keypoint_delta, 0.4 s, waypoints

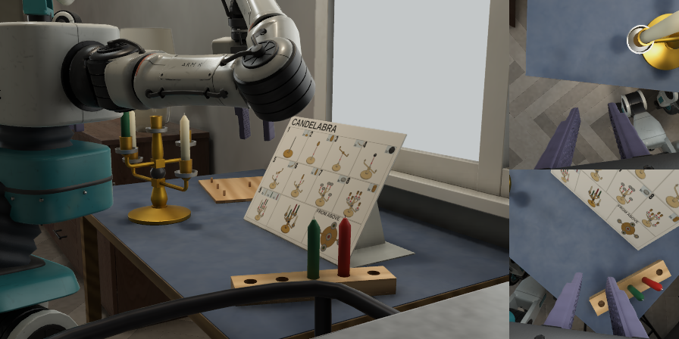R 3 138 1041, 7 99 14, 89 0 -45, 37. L -469 183 1512, 0 100 0, 70 0 -71, 44. Base. Camera 401, 0 19 98, 100 0 0

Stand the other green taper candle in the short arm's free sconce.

R595586409501504487469503448 L500500500501500500501500500 B500500500
